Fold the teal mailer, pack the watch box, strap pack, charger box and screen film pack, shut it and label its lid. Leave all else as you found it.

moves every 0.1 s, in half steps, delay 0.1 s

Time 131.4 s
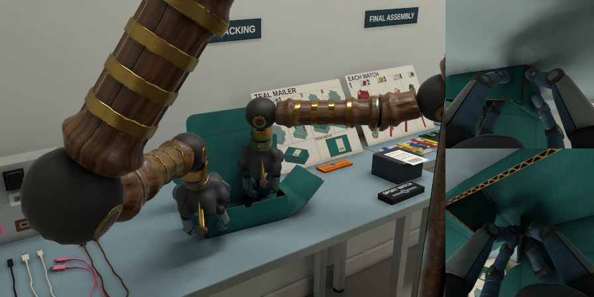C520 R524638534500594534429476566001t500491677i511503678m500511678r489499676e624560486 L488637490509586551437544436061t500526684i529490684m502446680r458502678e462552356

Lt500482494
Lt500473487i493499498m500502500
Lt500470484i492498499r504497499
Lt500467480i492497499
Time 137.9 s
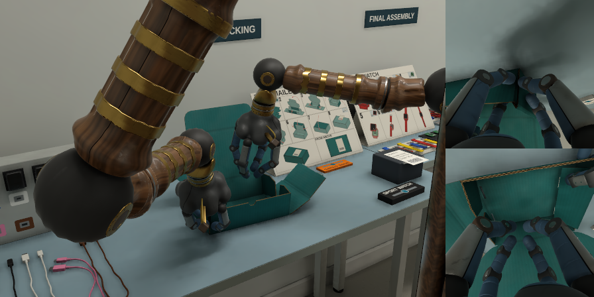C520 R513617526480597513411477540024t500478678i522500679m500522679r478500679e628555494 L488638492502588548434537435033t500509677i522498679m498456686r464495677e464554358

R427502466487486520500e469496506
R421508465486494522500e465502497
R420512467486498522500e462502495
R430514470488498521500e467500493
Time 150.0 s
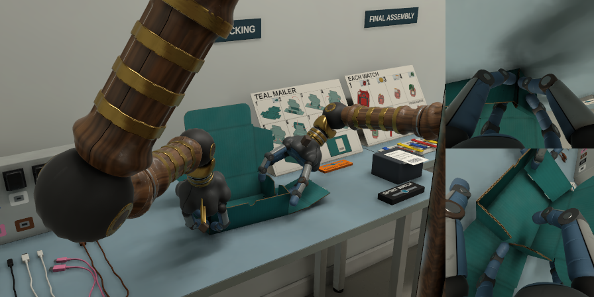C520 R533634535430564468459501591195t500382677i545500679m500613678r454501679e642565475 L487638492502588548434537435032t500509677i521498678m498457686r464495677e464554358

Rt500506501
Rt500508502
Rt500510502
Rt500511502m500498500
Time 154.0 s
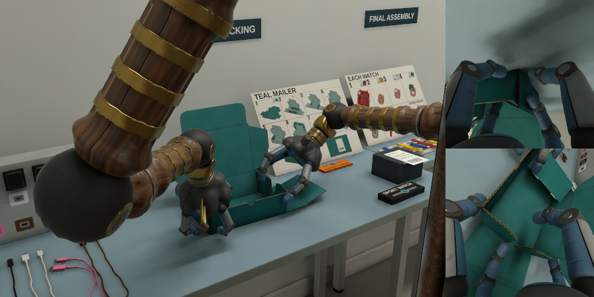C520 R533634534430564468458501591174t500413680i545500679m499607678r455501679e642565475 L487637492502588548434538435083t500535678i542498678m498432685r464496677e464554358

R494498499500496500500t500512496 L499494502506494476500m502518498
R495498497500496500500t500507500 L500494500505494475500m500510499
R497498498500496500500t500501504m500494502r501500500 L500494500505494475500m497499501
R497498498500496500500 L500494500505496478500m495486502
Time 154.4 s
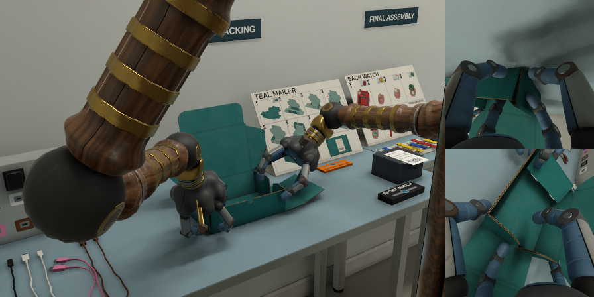C520 R531634535431564466456501590167t500424675i545500679m498610677r455502679e642564478 L488637492515585551444550434066t500535678i542498678m501449684r464496677e462552356

Rt500492503 L500496500505498487500m494480501
R497498496499498502500t500491502 L503498499m498485500
Rt500489501 Lm501496500
Rt500493500 Lm503503500
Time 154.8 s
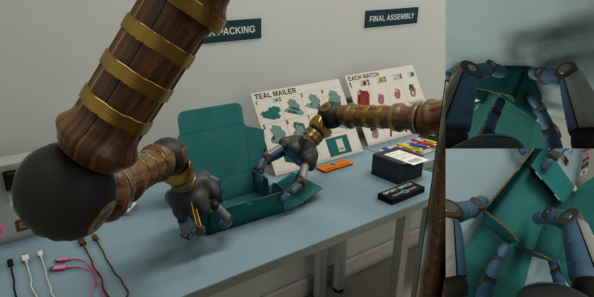C520 R531634535432564465455501589175t500415680i545500679m498609677r456502679e641563479 L488636492522581554452557434082t500535678i542498678m495433685r464497677e461551354

R502500497t500500498m502496502 Lm502505500
Rt500508497m503488503
Rt500514496 Lm501503500
Rt500519496 Lm501505499
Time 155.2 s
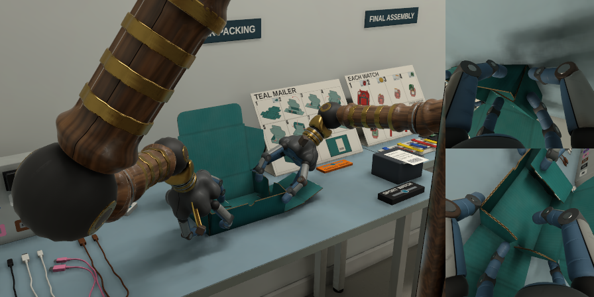C520 R531634535432564465455501589178t500411678i545500679m498608677r456502679e641563479 L488636492522581554452557434080t500535678i542498678m498435685r464498677e461551354

Rt500518498r498500501 Lm501506499
Rt500513502m502493502
Rt500507505 Lm500503500
Lm499501501
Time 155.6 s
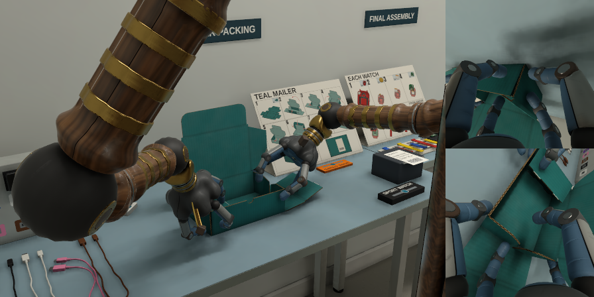C520 R531634534432564465455501589157t500427677i545500679m500604678r455502680e641563479 L488636492522581554452557434076t500535678i542498678m499440685r464497677e461551354

Rt500485501 Lm499498501
Rt500477498 Lm498495501
Rt500472495
Rt500481495 Lm500498500
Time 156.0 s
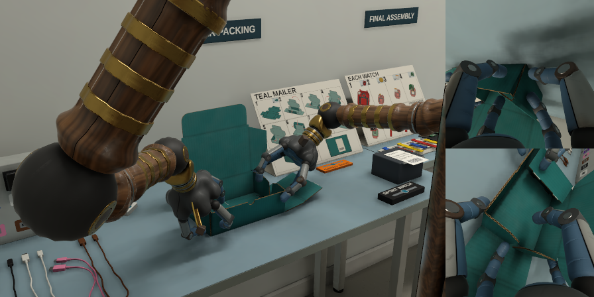C520 R531634535432564464454501589170t500414679i545500679m500603678r455502680e641563480 L488636492522581554452557434077t500535678i542498678m498438686r464497677e461551354

Rt500504500
Rt500516503m500496500
Rt500521503m500487502
Rt500523502
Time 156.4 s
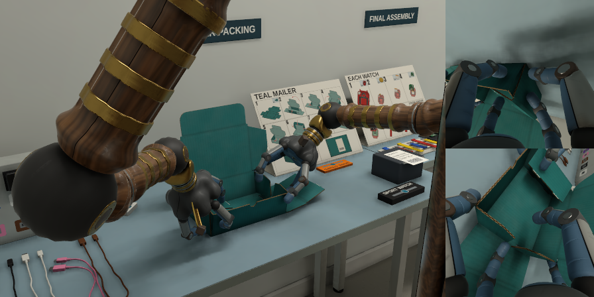C520 R531634534432564465455501589176t500405677i545500679m500601679r455502680e641563479 L488636492522581554452557434079t500535678i542498678m498436686r464497677e461551354

Rt500528500
Rt500529498
hold
Rt500511499
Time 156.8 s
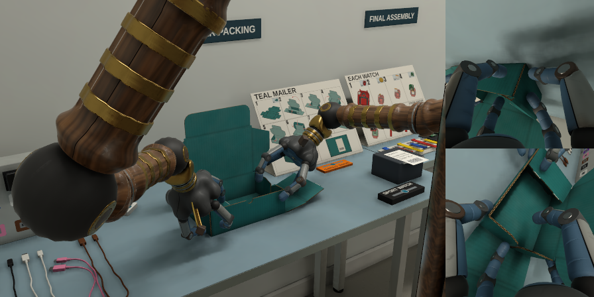C520 R531634534432564464455501589149t500429679i545500679m500597679r455502680e641563479 L488636492522581554452557434079t500535678i542498678m498436686r464497677e461551354

Lm501501499
Lm501502499
Lm501503499
R501498498 Lm501503499
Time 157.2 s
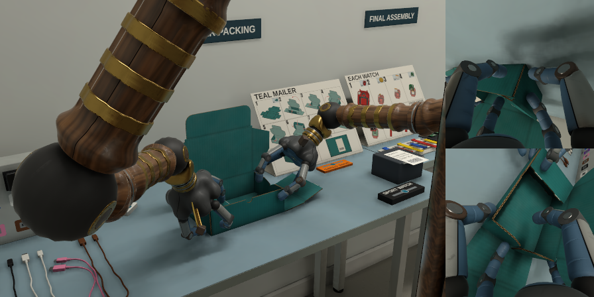C520 R531634534432564464454501589149t500432679i545500679m500601679r455502680e641563480 L488636492522581554452557434079t500535678i542498678m498437685r463496677e461551354

Lm501503500
hold
Rt500486500 L501498498498500499500m500501501
Rt500484500 L503490499491502491500m499500501
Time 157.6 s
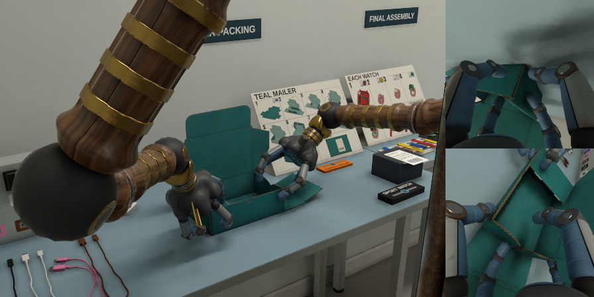C520 R531634534432564464454501589149t500432679i545500679m500600679r455502680e641563480 L488636492522581554452557434077t500535678i542498678m499439685r463496677e461551354

Rt500485499 L503480502482502479500m498499501
Rt500486498 L503474506475500470500m499498500
Rt500493499 L502474508474496469500
Rt500502501 L501478510475490470500
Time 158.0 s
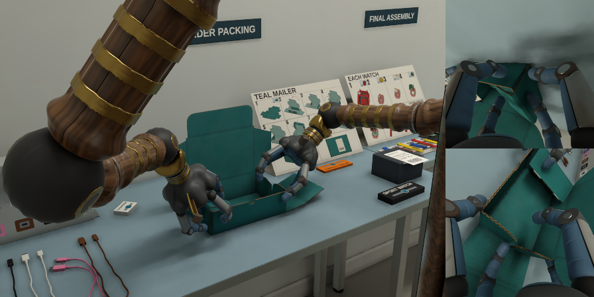C520 R531634535432564465455501589163t500412678i545500679m500595680r455502680e641563480 L489633492534583544459555427078t500535678i542498678m498438686r463497677e455547361

L499482513474484472500
Rt500517501 L497484519474484472500
Rt500519500 L490486526474486472500
Rt500520500 L486490533483488481500
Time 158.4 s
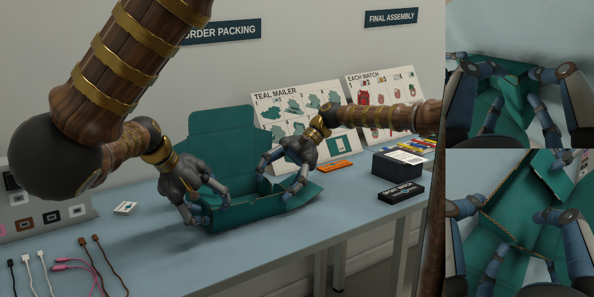C520 R531634535432564465455501589161t500414678i545500679m499594680r455502680e641563479 L488629495547582532478546414079t500535678i543498678m498437685r463498677e453546371

Rt500517499 L482494536495490493500
Rt500511500 L480496532503492502500
Rt500503501 L478494531510496508500
L484494521510498508500
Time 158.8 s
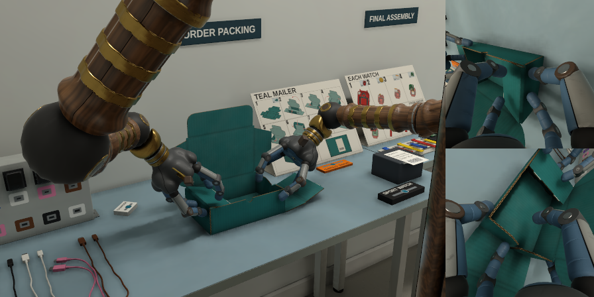C520 R530634534432564465455501589149t500428678i545500679m499597679r455502680e641563479 L484628502552580530489542410079t500535678i543498678m498437685r463497677e453545379

hold
Rt500489499
Rt500486499
Rt500486498
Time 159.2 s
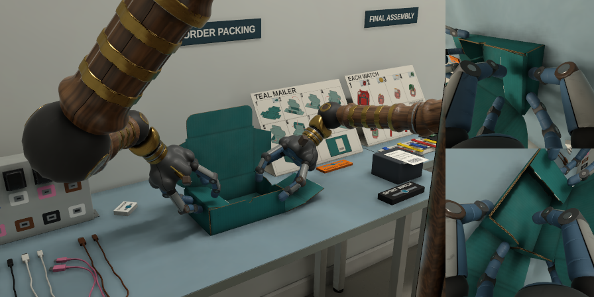C520 R531634535432564465455501589157t500420679i545500679m499596680r455502680e641563479 L482627505549580534488545411079t500535678i543498678m498437685r464496677e453545380

Rt500492498 Lt500494502i496502501m502507499r500504502
Rt500501500 Lm502505501
Rt500512501r499500500 Li496502501r504505501
Lt500494501i496501501m501504501r504501501
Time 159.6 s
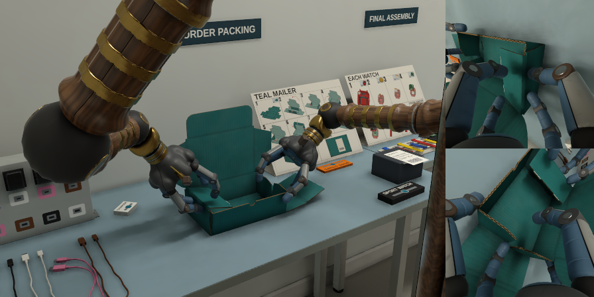C520 R530634535432564465455501589166t500409677i545500679m499595680r455501680e641563479 L482627505549580534488545411072t500532680i541499679m499441685r463499679e453545380

Rt500510501 Lt500493500i496500501m500506501r504500501
Rt500511501 L503498499500500500500t500491499i496500501m500506501r504499501
Rt500513501 Lt500486495i496500501m500507500r504499501
Rt500512501 Lt500486493i496500501m500508499r505500500
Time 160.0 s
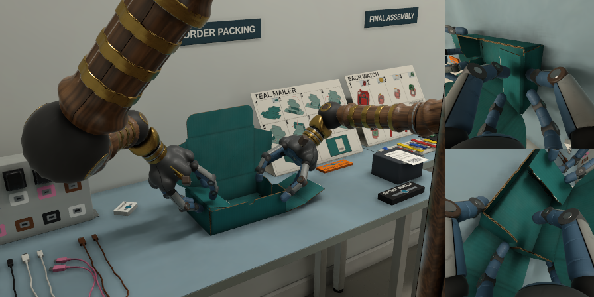C520 R531634535432564465455501589156t500420679i545500679m499596680r454502680e641563479 L482627505549581534488544411061t500527682i536500680m500447687r468500680e452545380

Lt500491494i496500500m500509499r506500499
Rt500504501 Lt500498496i496500500m500508499
Lt500503497i496500500m500507499
Lt500506499i496500500m500507499
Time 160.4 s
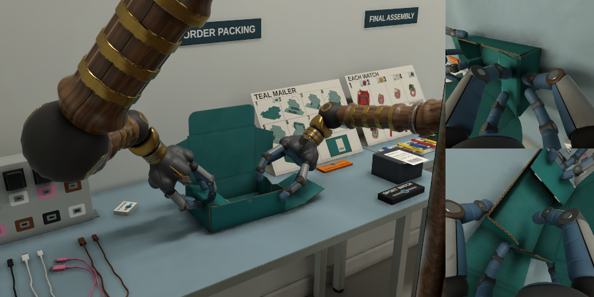C520 R531634535431564465455501589154t500425680i545500679m499598679r454502680e641563479 L481628505549581533488544411046t500520677i533500681m500455686r473500679e452545380

Lt500508502i496500500m500507499
L502500501t500508505i492500500m500514497r502499499
Rt500494498 L499500502502502497500t500502503i492500500m500514497r504497499
Rt500492497 L497500501504504493500t500496501i492500500m500514497r505495498
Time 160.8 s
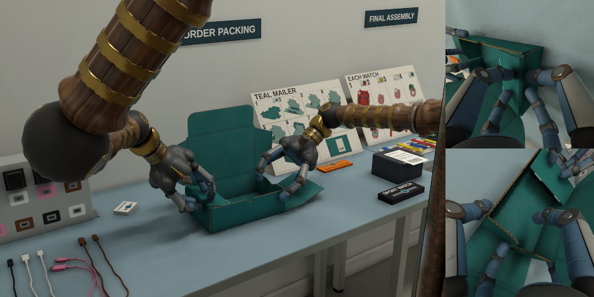C520 R531634535432564464455501589154t500424680i545500679m499598679r454502680e641563480 L482628505549581534488544411046t500529679i528500681m500464685r474502679e453545380

L496500503507504492500i492501499m500513496r507493497
Rt500496498 L498500503507502492500t500496499i491501499m500512496r507492497
R500498496500498500500t500501500r499500500 L500500504505502491500i490502497r506491497
Rt500506502m502493501 L501502503505504491500i492502498m500509498
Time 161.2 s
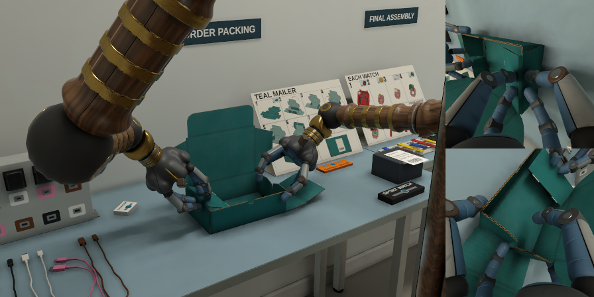C520 R531634535431564465455501589162t500414677i545500679m499596680r454501680e641563479 L480628506554576536489548413024t500525679i520499682m500482680r476500678e454546381

L501502503507504492500m499510497r504492499
L501502503506504494500m499511495r502491499
Rt500509502
Rt500511501 L503502502m499501499r498500501
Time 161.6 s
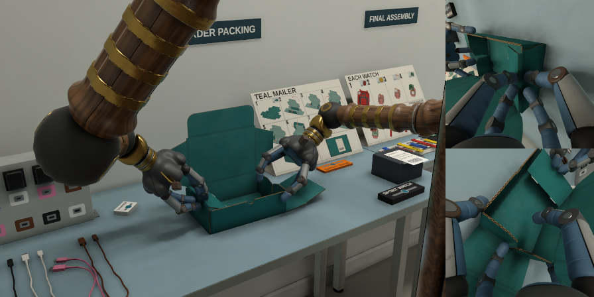C520 R531634535431564465455501589159t500417679i545500679m498596679r454501680e641563479 L480628506559572537490552415020t500525679i518500682m501485680r477500678e455547382

Rt500512501 Lm497500498r496499502
Lm495499498r494498503
Rt500505499 Lm494498498r492496503
Lm494499499r493495503
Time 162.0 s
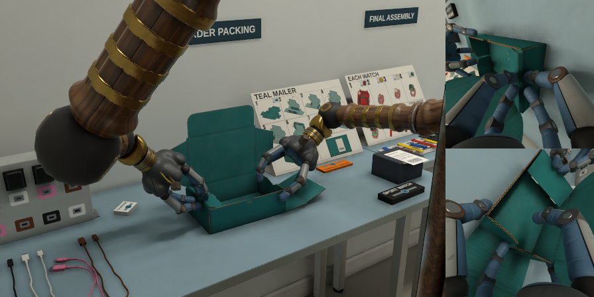C520 R531634535432564465455501589152t500425680i545500679m498596679r454501680e641563479 L480628507559572537490552415020t500524679i518500682m500484678r474501680e455547382

Lm495501500r496495501
Lm497504501r502497500
hold
hold
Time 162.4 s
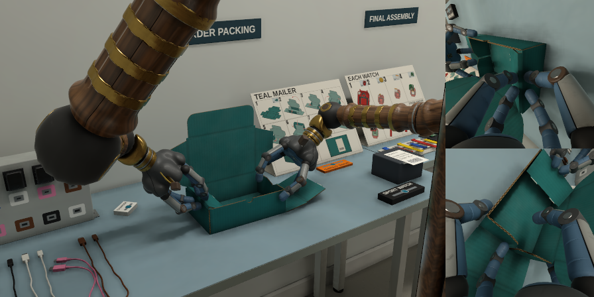C520 R531634535432564465455501589152t500424679i545500679m498596679r454501680e641563479 L480628507559572536489552415021t500525679i518500682m498484679r470498681e455547382

L504506500m502502499r508502496
L504510500m504502498r512503494
L505514498m504502497r514504493
L505518498r514502493
